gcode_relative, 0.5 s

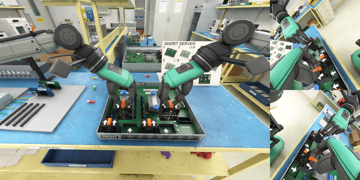R 401 -118 188, -1 0 -100, -1 100 0, 8, tips 15 34 124, 23 57 125, 7 57 125, -10 43 56, -22 42 51. L 404 39 185, 1 -2 -100, -2 100 -2, 8, tips 13 -34 124, 23 -57 125, 5 -57 125, -10 -43 56, -22 -42 51. Base. Camera 160 0 429, 79 0 -62, 0 -100 0

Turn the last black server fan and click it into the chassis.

T1 G91 G1 X-2.5 Y-6.0 Z-25.8 A0.0 B-0.5 C0.0 S0.0
T2 G91 G1 X-0.6 Y-7.1 Z-24.7 A0.0 B0.0 C-0.5 S0.0
